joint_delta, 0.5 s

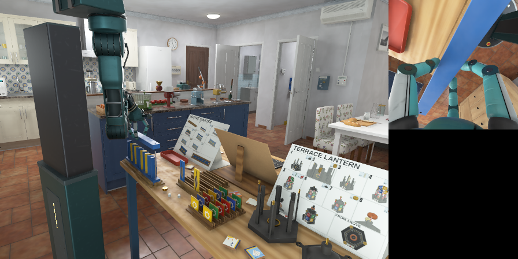R joints -52 5 118 -39 -100 -129, 347 219 220, 5 -1 -100, -97 25 -5, 42, tips 0 -39 153, 21 12 151, -22 13 150. Torso joints 837. Base. Camera -419 -825 589, 75 62 -25, 64 -77 2

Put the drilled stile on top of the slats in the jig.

R497497492502505509485t500520494i496488497m501489498 B500500500
